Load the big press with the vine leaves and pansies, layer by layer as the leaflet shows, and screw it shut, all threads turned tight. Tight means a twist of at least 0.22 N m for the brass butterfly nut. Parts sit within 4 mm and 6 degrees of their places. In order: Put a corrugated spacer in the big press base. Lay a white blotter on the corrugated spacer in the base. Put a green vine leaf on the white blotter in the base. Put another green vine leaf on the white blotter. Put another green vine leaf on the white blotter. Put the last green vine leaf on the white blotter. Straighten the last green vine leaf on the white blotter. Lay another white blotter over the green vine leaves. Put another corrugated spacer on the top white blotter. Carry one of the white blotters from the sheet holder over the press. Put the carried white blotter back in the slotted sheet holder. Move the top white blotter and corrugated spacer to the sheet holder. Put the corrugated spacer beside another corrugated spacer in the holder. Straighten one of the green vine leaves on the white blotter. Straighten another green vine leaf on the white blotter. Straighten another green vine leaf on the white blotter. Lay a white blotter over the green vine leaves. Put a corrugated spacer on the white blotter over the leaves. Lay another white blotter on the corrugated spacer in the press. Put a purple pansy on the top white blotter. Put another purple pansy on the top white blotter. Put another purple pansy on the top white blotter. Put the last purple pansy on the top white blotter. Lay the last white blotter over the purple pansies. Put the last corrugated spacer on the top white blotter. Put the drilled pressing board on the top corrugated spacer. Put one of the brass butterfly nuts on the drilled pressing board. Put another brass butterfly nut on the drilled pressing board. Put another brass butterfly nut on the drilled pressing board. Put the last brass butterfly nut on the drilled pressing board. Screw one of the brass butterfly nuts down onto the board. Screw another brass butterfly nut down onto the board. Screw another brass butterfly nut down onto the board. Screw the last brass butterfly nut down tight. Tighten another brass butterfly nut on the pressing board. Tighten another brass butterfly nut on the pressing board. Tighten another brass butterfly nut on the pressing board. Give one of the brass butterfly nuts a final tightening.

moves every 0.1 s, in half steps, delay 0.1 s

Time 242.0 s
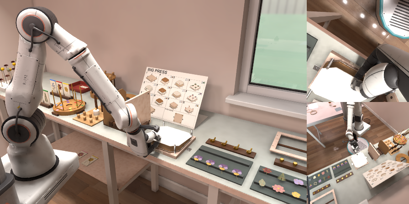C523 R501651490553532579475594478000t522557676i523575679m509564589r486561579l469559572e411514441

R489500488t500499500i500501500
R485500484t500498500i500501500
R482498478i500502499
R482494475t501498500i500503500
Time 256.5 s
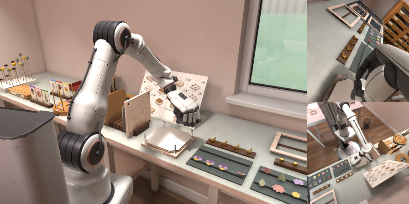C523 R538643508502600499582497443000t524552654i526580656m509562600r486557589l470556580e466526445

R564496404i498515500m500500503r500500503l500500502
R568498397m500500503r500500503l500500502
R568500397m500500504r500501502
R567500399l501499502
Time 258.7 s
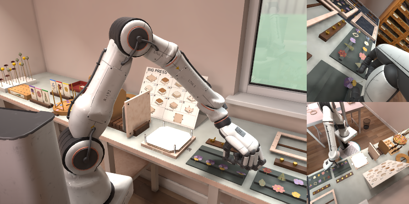C523 R583653444502600498582497443025t523534655i524599657m509562606r486557594l470556584e482522421

hold
hold
R504502504491498508500
R510504510482496519500
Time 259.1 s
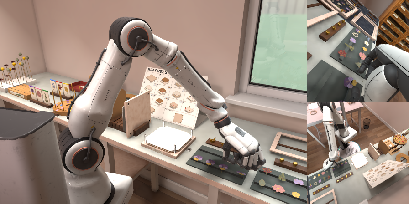C523 R583653444501600497582497443025t523534655i524599657m509562606r486557594l470556584e482522421

R514508515474494527500
R515508516469492532500
R512510516472492529500
R508508512479494522500
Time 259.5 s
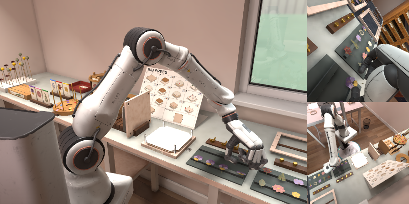C523 R585655446482596477584503447025t523534655i524599657m509562606r486557594l470556584e491530428

R503502506490498512500
hold
hold
hold
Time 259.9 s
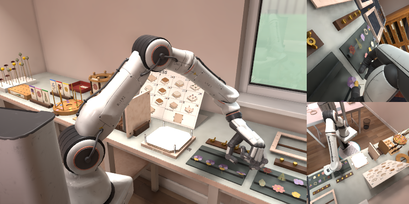C523 R585655447475592470585506447025t523534655i524599657m509562606r486557594l470556584e497536433

R493514493502498493500
R489530486502496487500
R488532487
R493520493502498496500
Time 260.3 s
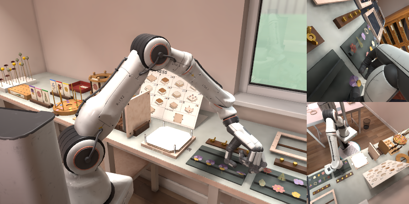C523 R585659445479593471586503449025t523534655i524599657m509562606r486557594l470556584e496535432

R494510497
hold
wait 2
Rt501506500i500495500
hold
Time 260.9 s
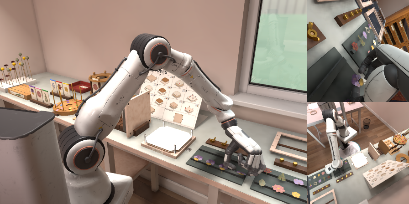C523 R584662445481594471586502449024t523535655i524599657m509562606r486557594l470556584e496535432

Rt501505500i501495500
Ri501495500
Ri500495500
R499498499t500501500i500495500
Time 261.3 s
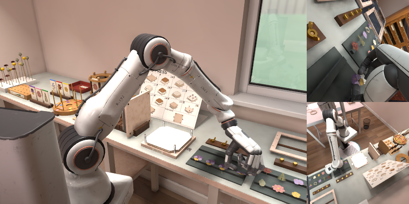C523 R584662445481594471586502449016t524540654i525593657m509562606r486557594l470556584e496535432

Rt500498500i500499499
Rt500500499i500498499m500500497r500500498l500500498
Rt500501500i500497499m500500496r500500496l500500497
R499498499m500499495r500500496l501500496
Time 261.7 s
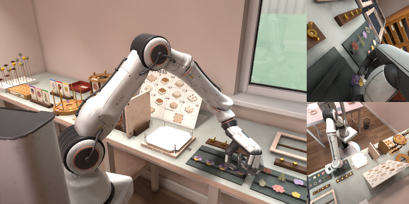C523 R584662445481594471586502449015t524540654i525590656m509562605r486557594l470556584e496535432

R500496500m500500496r500501496l501501497
R500492500t500502500m500500497
R500484503r500501498
R504474507t500503500i500498500m500500499l500500499
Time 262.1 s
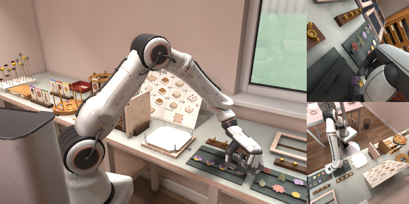C523 R584662445481594471586502449013t524541654i525588656m509562600r486557589l470557580e496535432

R504474507t500502500
Rt500502500m500500507r500499506l500499505
Rt500505500i500496500
R497498500i501495500
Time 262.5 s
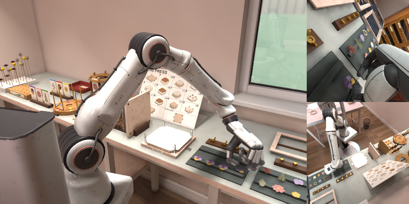C523 R585657446481594471586502449009t524543654i525586656m509562600r486557589l470556580e494534432

Rt500505500
Rt500504500i501495500
Ri500495500
Rt500503500i500495500
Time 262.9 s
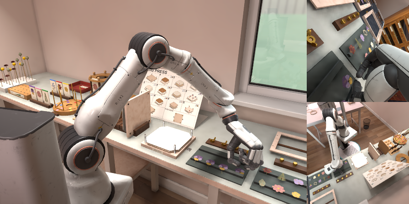C523 R585657446481594471586502449001t524549655i526581656m509562606r486557594l470556584e494534432

Rt500504500i500495500
Rt500504500
R493492501503500497500t500496500i499510500
R481482504507502493500t500489500i498516500
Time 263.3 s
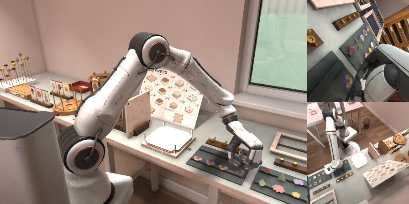C523 R585657446481594471586502449000t524553655i526575657m509562606r486557594l470556584e494534432

R466472510516504488500t500483500i498519499
R451464515522506482500t499485502i498514500
R443474518525508480500
R441498519523508481500t499497499i499504500
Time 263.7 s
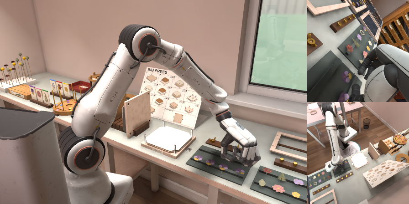C523 R579652449489598482585500447019t524538655i524595656m509562606r486557594l470556584e486526428

R450514517519506485500
R464518512515504486500t500500499
R479512506509504492500
R490504501504502499500
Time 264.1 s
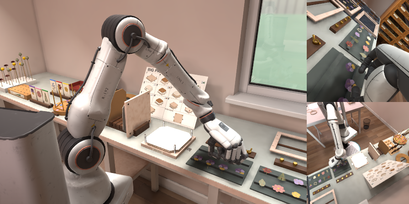C523 R569654454501600497582497443024t523535654i524599656m509562606r486557594l470556584e477520424

R497500500
hold
hold
R499498499
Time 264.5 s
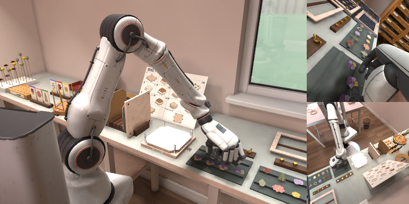C523 R568655454502600499582497443025t523534655i524599656m509562606r486557594l470556584e476520424

hold
R500498497
hold
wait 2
R500514500500494497500
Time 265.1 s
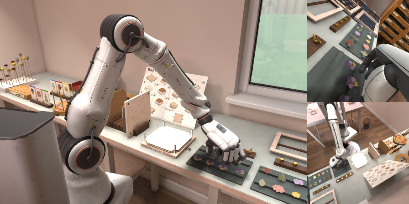C523 R568655454502600499582498443025t523534655i524599656m509562606r486557594l470556584e476520424

R500528500500490497500
R499530499501492499500
R499522499
R499512499
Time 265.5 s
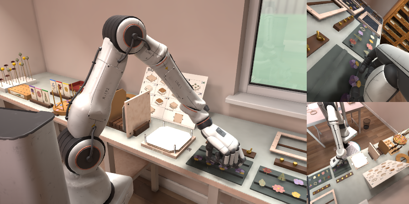C523 R569659454503600499584497447025t523534655i524599656m509562606r486557594l470556584e478521425

hold
hold
Rt501504500i500497500
Rt501506500i501495500
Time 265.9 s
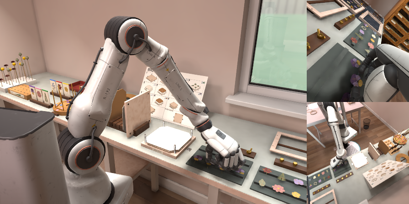C523 R569661454503600499585497447025t523534655i524599656m509562606r486557594l470556584e479522426

hold
Ri501495500
Ri500495500
Rt500501500i500495500
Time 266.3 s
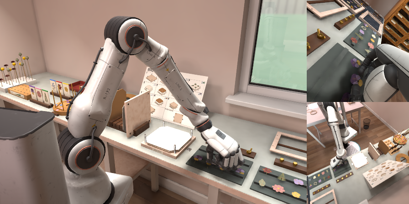C523 R569661454503600499585497447017t524540655i525594656m509562606r486557594l470556584e479522426

Rt500502500i500495500
Rt500500499i500499499m500500498r500501499l501500499
Rm500500496r500501497l501500497
Rm500500495r500500496l501500496
R500498500t500503499i500497499m500500496r500500496
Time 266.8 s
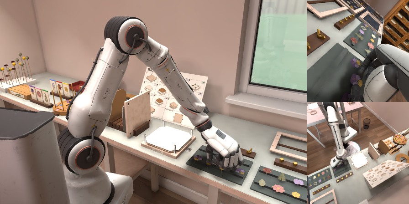C523 R569661454503600499585497447016t524539655i525591656m509562604r486557593l470556583e479522426

R500494500i500497500m500500497r500501497l500501498
R499488499r499501497
R496476501m500500498l500501499
R491462508
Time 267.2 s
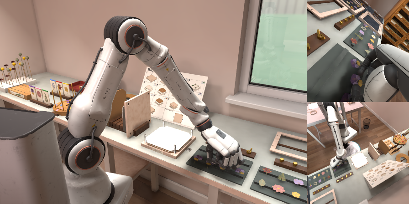C523 R569660454503600499585497447015t524540654i524591657m509562599r486558588l470557580e478521425

R476446530t501502500
R462438553500502500500
R444448575
R434464587499502501500
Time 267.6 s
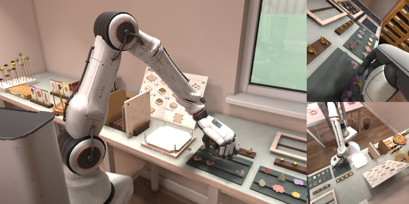C523 R564649460504600500584496446015t524539655i524590657m509562598r486558588l469557579e471518423

R429476597
R430484598500502503500
R426486600
R428488598
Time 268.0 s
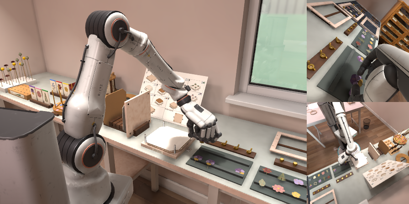C523 R549643480504600499583496445015t524539655i524590657m509562598r486558588l469557579e465518429

R428490598500500503500
R426492600501502504500
R428496598
R428502598
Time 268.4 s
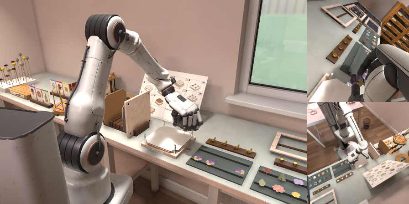C523 R535641499504600498583496444015t524539655i524590657m509562598r486558588l469557579e462521439

R432512594500502503500
R439518584
R454516562
R466510543
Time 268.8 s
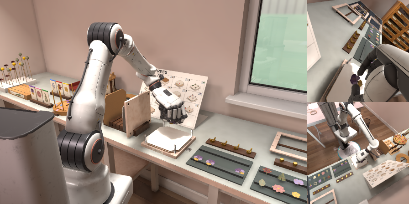C523 R519643521503600497582496443015t524539655i524590657m509562598r486558588l469557579e459528451

R484504521
hold
hold
hold
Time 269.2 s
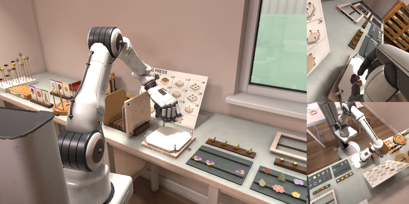C523 R514645527503600498582496443015t525539655i524590657m509562598r486558587l469557579e458531455

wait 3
R501498499
hold
R501500499
hold
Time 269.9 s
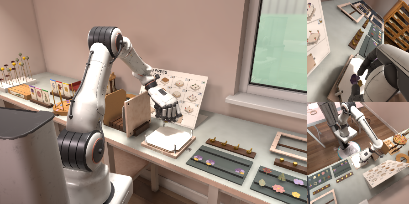C523 R514644527502600498582497443015t525539655i524590657m509562598r486558587l469557579e458531455

hold
R499518499
R497538497501500499500
R496546496501498499500
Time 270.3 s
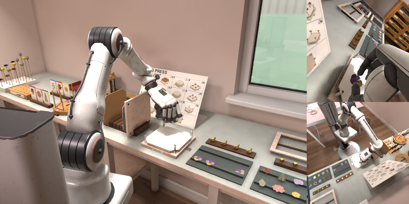C523 R514646527502600498582497443015t525539655i524590657m509562598r486558587l469557579e458531456

R497538497
R499530499
R500522497
hold
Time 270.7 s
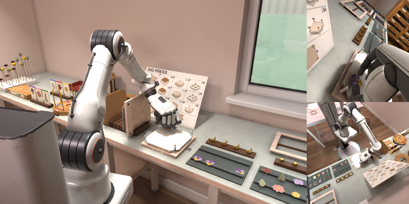C523 R514654527503600499583497444015t525539655i524590657m509562598r486558587l469557579e459534459

R500500497
hold
hold
Rt499502500
Rt500501500i500499500
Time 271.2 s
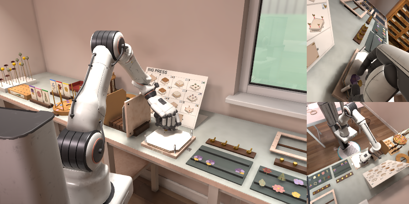C523 R514657527503600499583497444015t525539655i524590657m509562598r486558587l469557579e459535459

Rt500499500i500501500
Ri500502500
Rt500497500i500503500
Rt499494500i499508500m500500503r500500503l500499502
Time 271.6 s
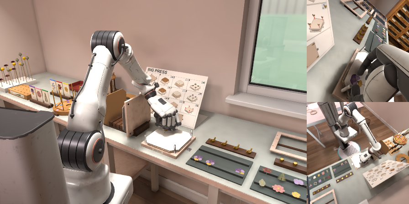C523 R514657527503600499583497444016t524539655i524591657m509562598r486558587l469557579e459535459

Rt499496499i499507499m500500505l500500502
Rm500500506r500500503l500500502
Rr500500503l501500502
Rm499500502r500500503l501499503
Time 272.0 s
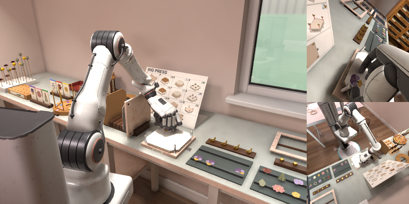C523 R514657527503600499583497444025t523534654i524599656m509562603r486558590l469557581e459535459

Rm499500501l501500502
Rl501499502
Rm500500501
Rr500499501
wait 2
R499486499
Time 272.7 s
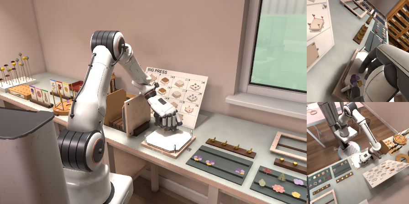C523 R514657527503600499583497444025t523534654i524599656m509562605r486557594l470555585e459535459

R499470499
R502446496
R507432488
R527440456500502500500
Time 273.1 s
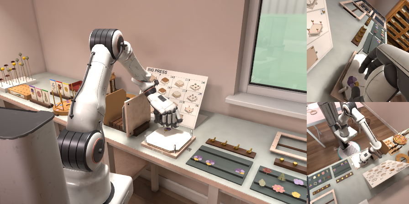C523 R514651527503600499583497444025t523534654i524599656m509562605r486557594l470555585e458532456

R549464421
R563486400500504500500
R566496395500504500500
R567502393499504501500
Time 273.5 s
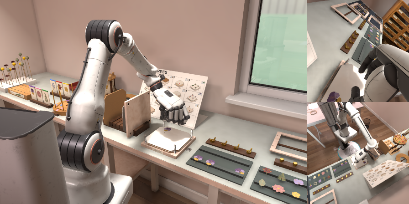C523 R521642516503600499582497443025t523534654i524599656m509562605r486557594l470555585e460524445

R564502396499504499500
R564502396499504499500
R566502395499504499500
R566506395499504499500
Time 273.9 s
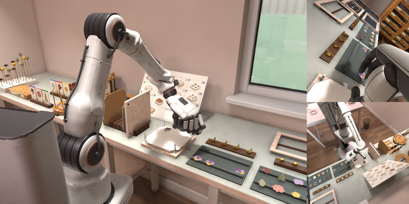C523 R537642491502600500580498441025t523534654i524599656m509562605r486557594l470555585e463519433

R564514399497504497500
R555532413497504497500
R545550425
R531552449499502499500
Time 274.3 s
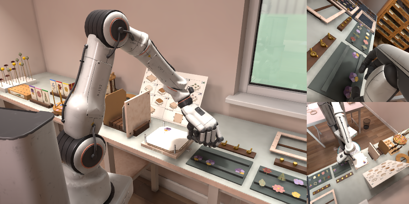C523 R551646470501600499579498439025t523534654i524599656m509562605r486557594l470555585e467517426

R518542469
R507524488
hold
hold
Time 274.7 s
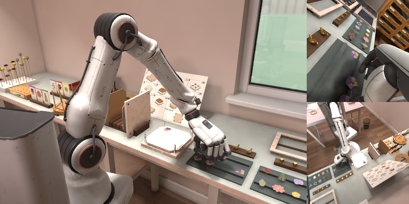C523 R556655462501600499579499438025t523534654i524599656m509562605r486557594l470555585e472519427

hold
hold
hold
R500514500500500497500
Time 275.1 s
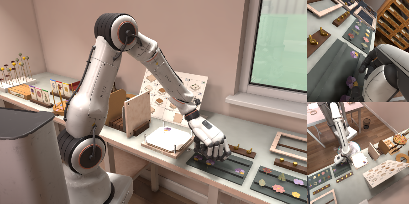C523 R556655462502600499578498438025t523534654i524599656m509562605r486557594l470555585e472519427

R503528500500498497500
R501530499
R500520500
R499510499
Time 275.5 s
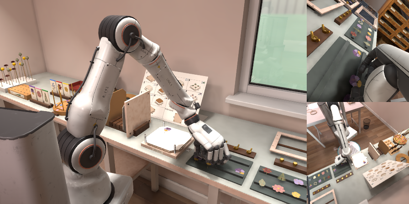C523 R557660462503600499579497439025t523534654i524599656m509562605r486557594l470555585e474521430

hold
hold
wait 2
R500500500
hold
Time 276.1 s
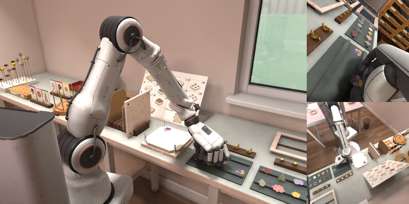C523 R557661462503600499579497439025t523534654i524599656m509562605r486557594l470555585e475522430

hold
Rt500500501
hold
Rt501500501
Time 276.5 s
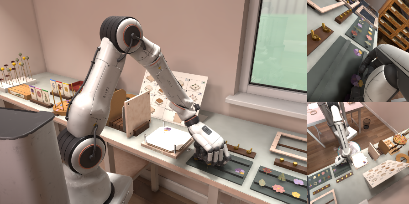C523 R557661462503600499579497439025t523534654i524599656m509562605r486557594l470555585e475522430

hold
Rt501502500i500499500
Rt501506500i501495500
hold
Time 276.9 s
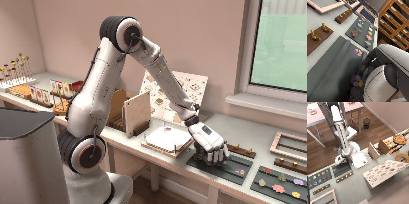C523 R557661462503600499579497439024t524535654i524599656m509562605r486557594l470555585e475522430

Ri500495500
Ri500495500
Ri500495500
Rt500501500i501495500
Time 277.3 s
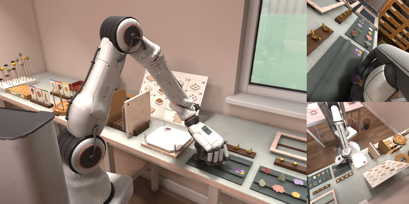C523 R557661462503600499579497439016t524540654i524593656m509562605r486557594l470555585e475522430

Rt500498500i500499500
Rt500500499i500499499m500500498r500501497l500501498
Rm500500496r500500496l500500497
Rt500502500i500497499m500500496r500500496l501500496
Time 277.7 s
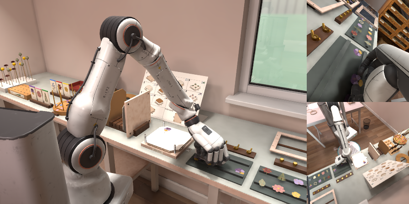C523 R557661462503600499579497439015t524539654i525591656m509562604r486557593l470556584e475522430

R499496499m500500496r500501496l501501497
R499492499l500501497
R497482500m500500498
R494468503
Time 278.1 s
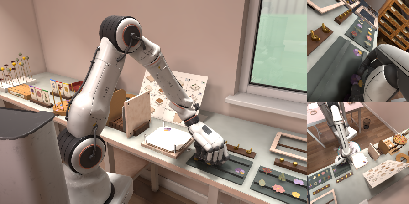C523 R557660462503600499579497439015t524539655i525591656m509562600r486558588l470557580e475521430

R483452514r500500499
R465438527500498500500
R442438546
R425454560499498501500
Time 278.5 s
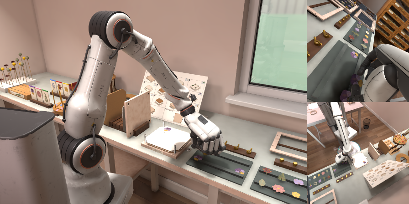C523 R553651465504600499579497439015t524539655i525591656m509562599r486558587l469557579e468518426

R413470571
R408478575500496503500
R409484572
R409486572
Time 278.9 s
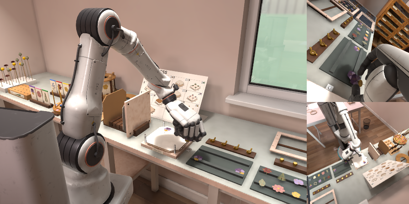C523 R533643481504600498580496440015t524539655i525591656m509562599r486558587l469556579e460516427

R409492572500498503500
R407496573
R413506568501496504500
R422514563
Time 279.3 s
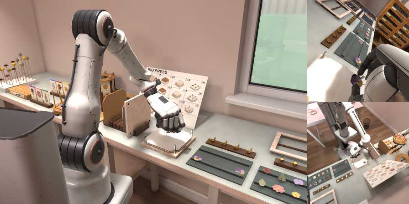C523 R513641497504600498581496441015t524539655i525591656m509562599r486558587l469556579e455517433

R439518549
R455514537
R475508520
hold
